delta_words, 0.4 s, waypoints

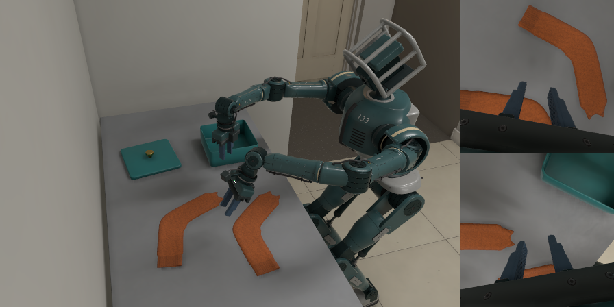R -15 990 1324, 0 100 1, 61 -1 79, 36. L -11 1000 1036, -45 88 -15, -32 0 95, 36. Base. Camera 1131, 0 60 80, 100 0 0

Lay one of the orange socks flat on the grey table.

R right 0 tipaway 0 L right 0 B507520488
